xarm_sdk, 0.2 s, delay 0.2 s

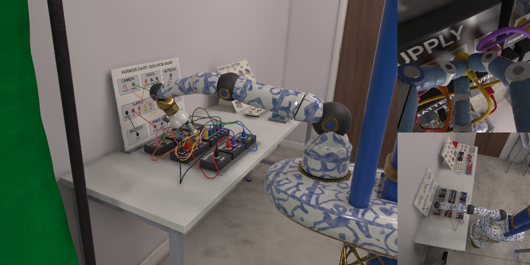R 609 -83 867, -39 -39 -83, -56 -62 55, 6, tips 0 -6 143, 13 5 146, -12 4 146. Base. Camera -91 1018 1375, 49 -80 -34, -85 -52 0
arm.set_servo_cartesian([609.4, -83.2, 867.5, 146.4, 1.4, -43.0])
arm.set_gripper_position(34)
arm.move_thumb(0.0, -5.8, 142.6)
arm.move_index(12.8, 5.5, 145.6)
arm.move_middle(-12.0, 4.3, 145.9)
base.move(0.0, 0.0, 0.0)

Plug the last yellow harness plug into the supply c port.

arm.set_servo_cartesian([609.5, -83.2, 859.5, 146.5, 1.6, -43.0])
arm.set_gripper_position(0)
arm.move_thumb(0.0, 2.6, 138.3)
arm.move_index(-8.0, -5.2, 132.6)
arm.move_middle(10.1, -5.7, 131.9)
